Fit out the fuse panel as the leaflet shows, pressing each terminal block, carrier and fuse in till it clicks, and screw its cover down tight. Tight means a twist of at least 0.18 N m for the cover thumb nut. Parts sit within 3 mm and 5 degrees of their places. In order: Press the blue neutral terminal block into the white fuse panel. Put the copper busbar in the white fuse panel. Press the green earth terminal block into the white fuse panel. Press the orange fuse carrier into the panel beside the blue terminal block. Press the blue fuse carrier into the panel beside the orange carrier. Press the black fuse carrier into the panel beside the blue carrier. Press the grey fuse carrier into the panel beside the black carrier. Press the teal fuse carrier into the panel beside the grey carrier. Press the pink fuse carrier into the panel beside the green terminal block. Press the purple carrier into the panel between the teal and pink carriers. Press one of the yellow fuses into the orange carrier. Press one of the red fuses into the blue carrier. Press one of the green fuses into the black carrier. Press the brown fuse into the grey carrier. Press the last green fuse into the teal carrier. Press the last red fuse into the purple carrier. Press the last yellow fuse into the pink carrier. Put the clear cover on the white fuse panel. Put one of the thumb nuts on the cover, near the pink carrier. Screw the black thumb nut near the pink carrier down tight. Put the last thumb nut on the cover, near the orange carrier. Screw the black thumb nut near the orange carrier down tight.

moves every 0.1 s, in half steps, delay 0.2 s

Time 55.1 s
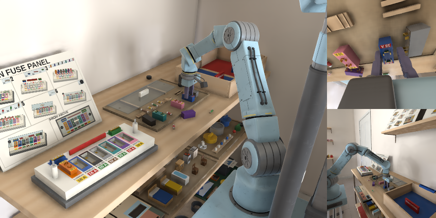C528 R534668590501600499556500583027e569577527

hold
hold
hold
hold
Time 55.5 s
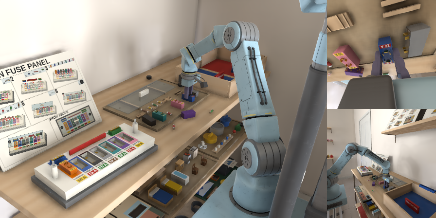C528 R534668590501600499556500583023e569577527

R499476498
R494452492
R480440469
R462446443500502500500
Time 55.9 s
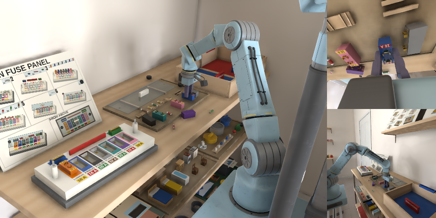C528 R534663589501600499556500583023e569575525

R449460423
R443476415
R442484413
R442484413500502500500
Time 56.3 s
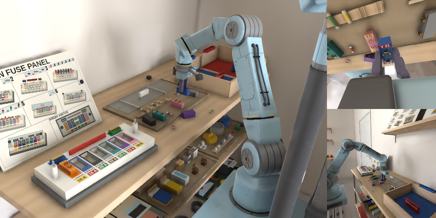C528 R524654574501600500557500582023e566568513

R442484413
R443484415
R443482415
R442482413500502500500e491488466
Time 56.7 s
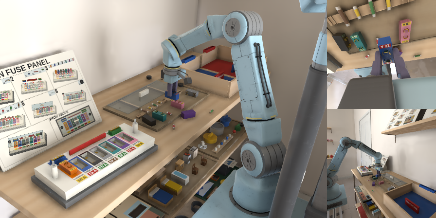C528 R511650555501600500558500582023e563563503

R440482410
R444484413
R440484412
R442484413498502501500
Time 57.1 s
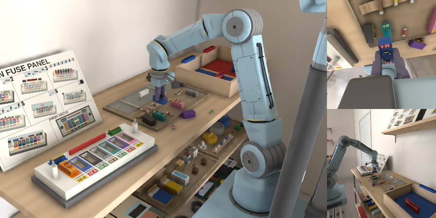C528 R498646535501600500559500581023e560560495

R441484415
R442482413500502500500
R442484413
R442484413
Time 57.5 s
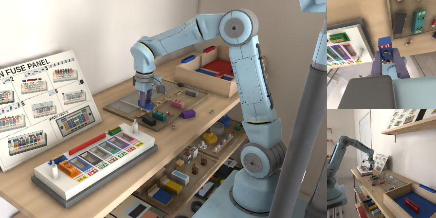C528 R487643518500600499560500580023e557560490

R442484413
R441482415500502500500
R441482415
R443484415
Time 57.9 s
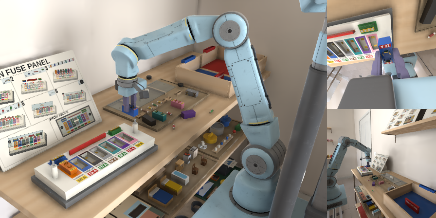C528 R474640499501600500560500580023e551561485

R442484413498502501500
R442484413
R442484413
R443484415500500500500
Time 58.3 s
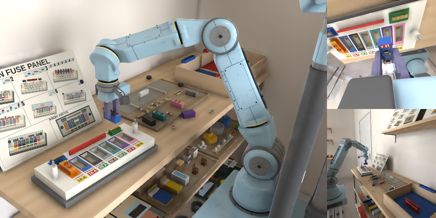C528 R459635477501600499562500579023e539565480

R442484413500502500500
R443492415
R450524428
R463558448e454536487
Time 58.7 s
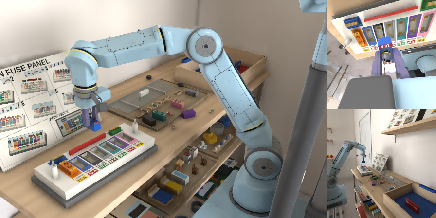C528 R446632458501600499562500578023e526572472

R480582469
R493588490
R500568500
R499546502
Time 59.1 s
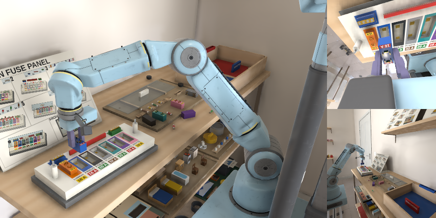C528 R441648450501600499562500578023e518578471

R501524502
R502516501
R500508500
R500502500
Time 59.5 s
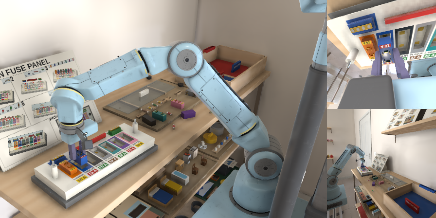C528 R441655450501600499562500578023e517580471

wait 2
R500504500
R501510502500502500500
R501514502
R500516500
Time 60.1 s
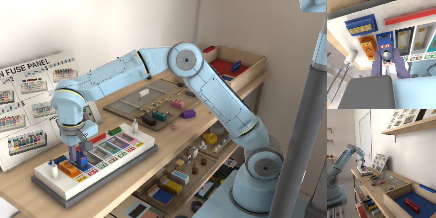C528 R441656450501600499562500578023e516580471

R500522500
R500526500
R500530500
R500536500
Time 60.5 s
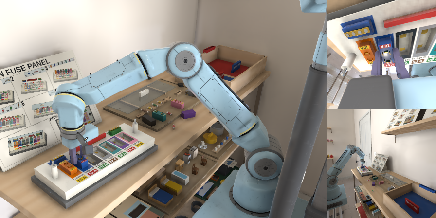C528 R441660450501600499563500578022e515581471

R500530500
R500528500
R500522500
R500512500
R500504500
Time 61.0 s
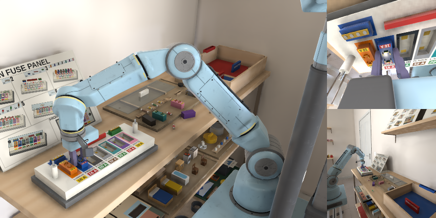C528 R441661450500600500563500578023e515581471

R500498500
hold
R500496500
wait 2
R498498499500500500510
R497498497500500500506
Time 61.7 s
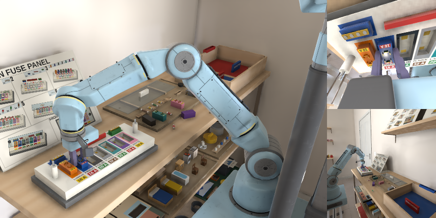C528 R441661450500600500563500578023e516581471

hold
hold
hold
hold
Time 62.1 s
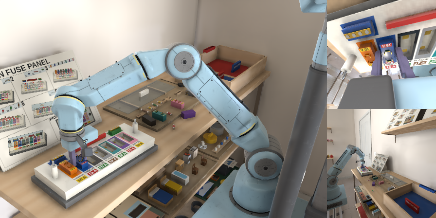C528 R441660450500600500563500578029e515581471

hold
R502478501
R501452502
R507428510497506497500
R516420525493514494534
R531444551490526491500
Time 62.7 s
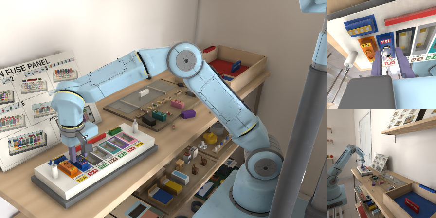C528 R441653450501600499563500577029e518578471

R542478566487536486500e531482544
R545496575484542485500
R545500575483542487500
R546500573482542489500
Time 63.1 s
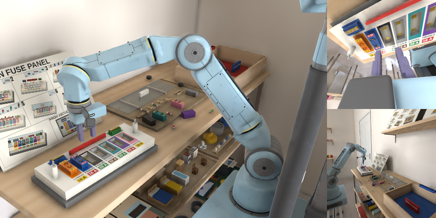C528 R448643462508599490579500561031e525574479

R543500575480542490500
R543500575479542492500
R541500574479540494500
R542500572478540496500
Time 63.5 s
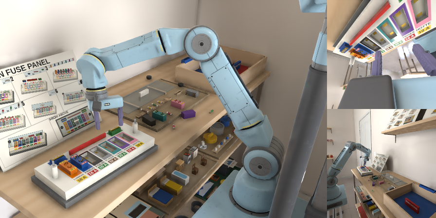C528 R458643479509596473595500532063e533570488

R543500575478540496500
R539498574480540498500
R538498577479542500500
R539500576479540502500
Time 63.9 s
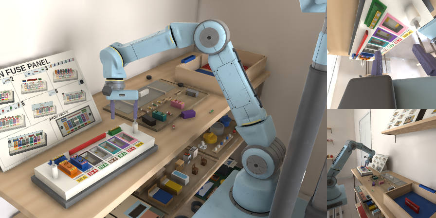C528 R467643495501590456600500502063e542568496

R539500574478540504500
R538498577479542507500
R538498577481540507500
R538498577481540509500e542500535
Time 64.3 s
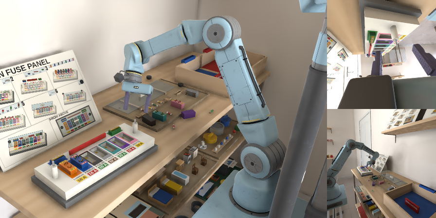C528 R476643512483581444595500470063e551567503

R538498579480542511500
R536500577482542512500
R533506574484538512500
R528526562488530511500
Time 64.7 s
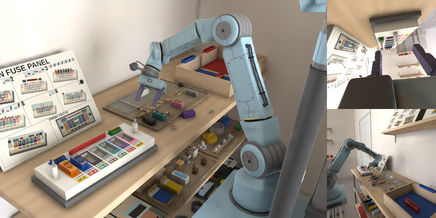C528 R485642530459571442581500442063e559567510

R517546542492520506500
R509558521497512503500
R504562507
R502556501
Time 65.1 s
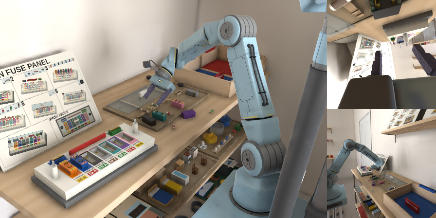C528 R489648541444563447568499427063e562570515

R500544500500500500500
R500526500
R500510500
hold
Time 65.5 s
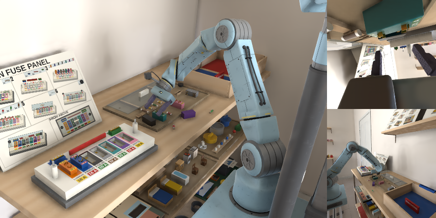C528 R490660542442562448567500425063e560574521

hold
R499514502
R499530504
R499536504
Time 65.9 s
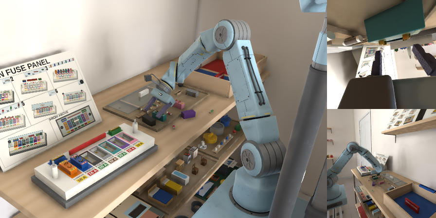C528 R490661542442563448567500425063e560574521

R500532500
R501520498
R501510498
hold
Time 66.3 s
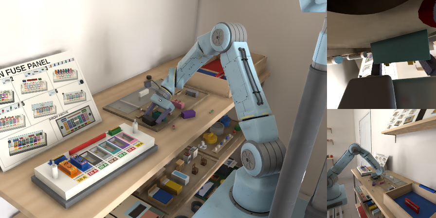C528 R490668542442563448567500425063e558578525

hold
R500500500500502500460
R500500500500502500460
R502500501500500500460
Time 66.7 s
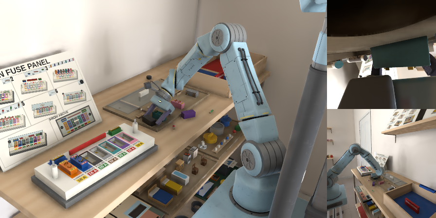C528 R490669542442563448566500425062e558578525

R502500501500500500460
R500500500500500500490
R500500500500500500490
R500500500500500500490
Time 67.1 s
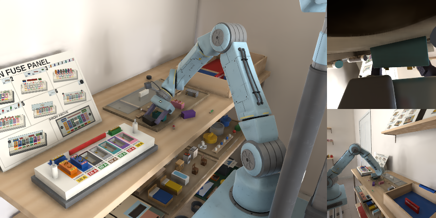C528 R490669542441563448566500425055e558578525

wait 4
R500474500
R501446498
R501418498
R498402499
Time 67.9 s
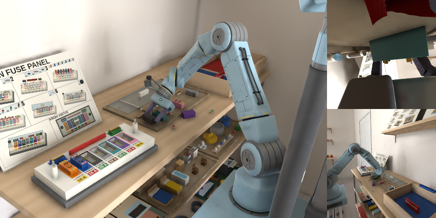C528 R490663542441563449566500425055e559575522

R499390498
R498396493501498496500
R486414475510498488500
R472442452518498480500
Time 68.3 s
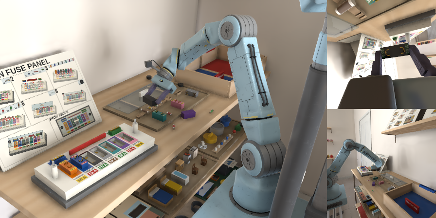C528 R490643542442563449566500425055e562569514

R463478440524496476500
R462506437524496474500
R462516435524496474500
R462516435527496472500
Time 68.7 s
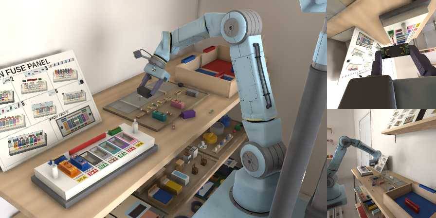C528 R483634529456580459568500427055e560562498

R462516437527496472500
R462516437526496474500
R462516435526496474500
R464514438526498474500
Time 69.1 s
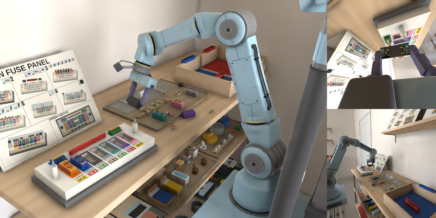C528 R475637517473593473570499429055e555561490

R462514435529498473500
R462512437528496475500
R462512437526496474500
R462512437528496475500
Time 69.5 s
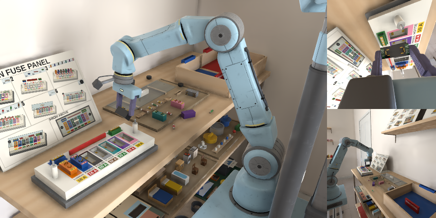C528 R466641501496600496573500431055e543563480

R462510435528496475500e436532463
R462510435528496475500
R461512439528496475500
R461510439528496475500
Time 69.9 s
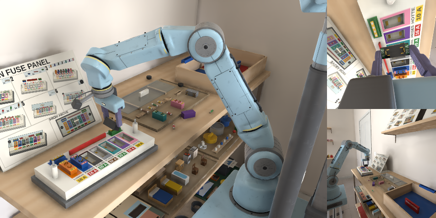C528 R457643486515597517575500434055e528570471

R460510437528496475500
R460512437529496477500
R463516440529496479500
R468522445524498480500
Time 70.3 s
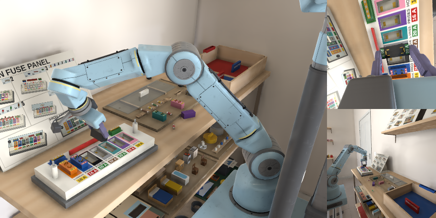C528 R449646472532587538577500436055e513583458

R479530465515498485500
R491534487505500495500
R501526502
R502518501500500500500
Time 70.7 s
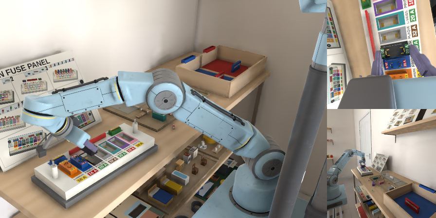C528 R444652465539578549578500437055e504595448

R500510500
hold
hold
R500498500
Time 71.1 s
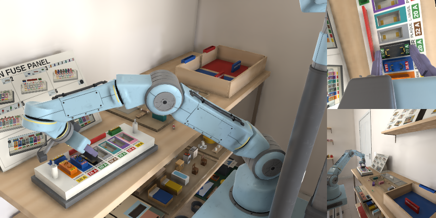C528 R444654465539578549578500437055e504596449

R500500500
R502504501
R502510501499498498500
R502514501
R500516500
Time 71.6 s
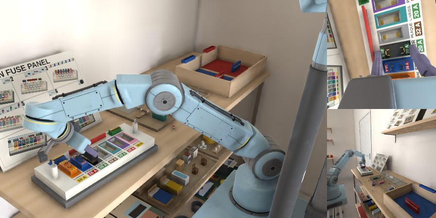C528 R444655465539578549578500437055e504596449

R500518500
R502522501
R503526503
R505530505
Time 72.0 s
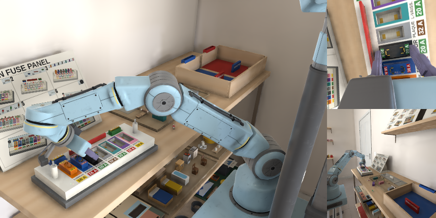C528 R444658465540578549578499438054e503597449

R505526505
R503522505
R501510502
R500500500
R500496500
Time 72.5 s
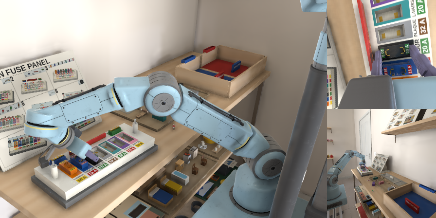C528 R444659465540578548578499438054e503597449

hold
R500496500
hold
R498496499500500500510
R498498501500500500506
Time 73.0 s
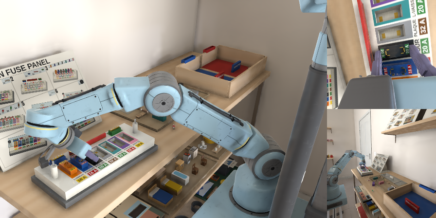C528 R444659465540578548578499438055e503597449

R495498503
hold
hold
hold
